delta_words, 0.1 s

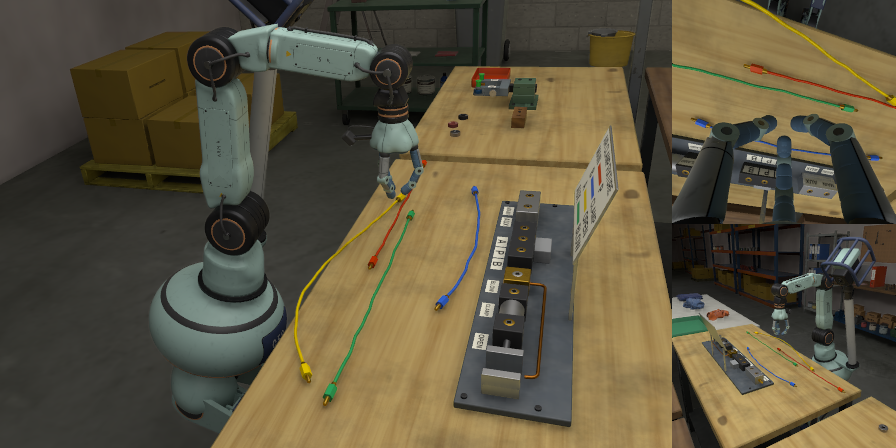R 81 557 1221, 0 100 0, 55 0 84, 19, tips 0 -18 147, 15 9 146, -15 9 146. Base. Camera 706, -3 46 89, 100 8 0

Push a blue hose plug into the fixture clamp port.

R right 2 down 1 near 3 tipnear 1 open 1t500500500i500500500m500500500 B500500500
